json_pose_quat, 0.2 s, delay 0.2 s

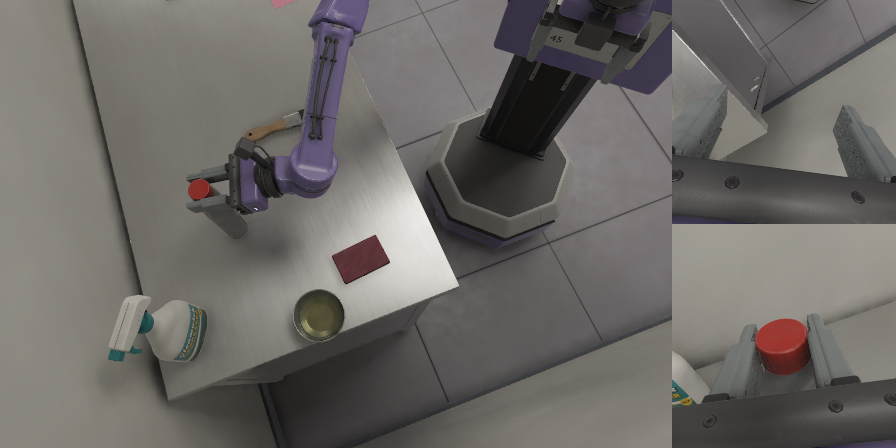R 711 -529 187, 49 -85 -18, -87 -50 0, 41. L 356 -46 340, 0 0 -100, 0 100 0, 94. Camera 860 -130 927, -25 -20 -95, -41 91 -8
{"right": {"position": [0.711, -0.529, 0.187], "rotation": [0.321, 0.665, -0.383, 0.554], "gripper": 0.041}, "left": {"position": [0.356, -0.046, 0.340], "rotation": [0.000, 0.000, -1.000, 0.000], "gripper": 0.094}}

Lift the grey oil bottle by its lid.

{"right": {"position": [0.708, -0.508, 0.192], "rotation": [0.276, 0.693, -0.330, 0.578], "gripper": 0.031}, "left": {"position": [0.356, -0.045, 0.340]}}
